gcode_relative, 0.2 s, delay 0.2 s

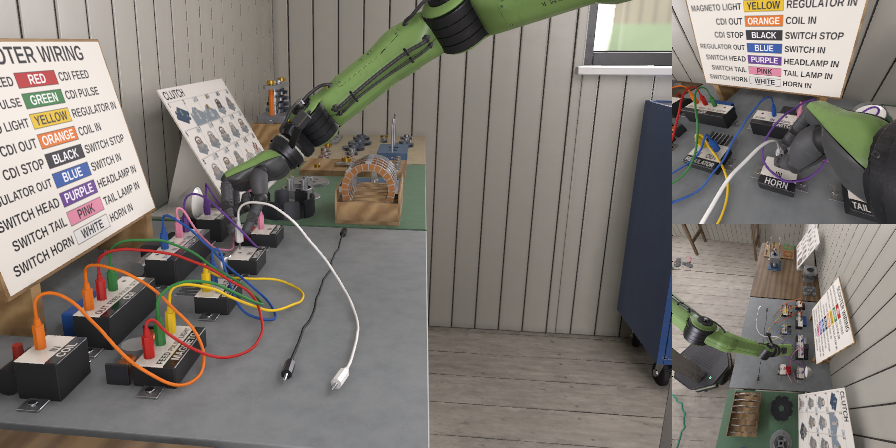R 304 -739 71, 49 25 -84, 44 -90 -2, 1, tips 15 35 125, 16 57 127, 7 45 65, -10 42 58. Base. Camera 1010 -43 358, -78 -56 -28, -58 81 0

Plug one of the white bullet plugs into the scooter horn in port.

G91 G1 X-0.3 Y0.4 Z-3.9 A0.0 B-0.4 C-0.8 S0.0
